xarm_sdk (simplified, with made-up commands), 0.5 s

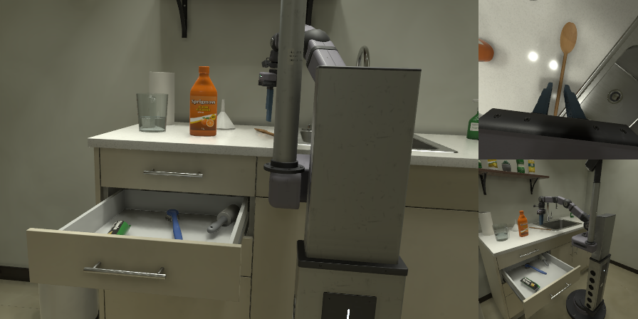R 582 192 360, 7 4 -100, 46 -89 0, 30. Camera -925 155 492, 98 10 -19, 11 -99 4
arm.set_servo_cartesian([582.2, 192.2, 360.0, -179.9, -4.5, 27.1])
arm.set_gripper_position(198)

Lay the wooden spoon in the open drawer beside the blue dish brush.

arm.set_servo_cartesian([598.3, 189.8, 313.8, -179.9, -4.5, 26.6])
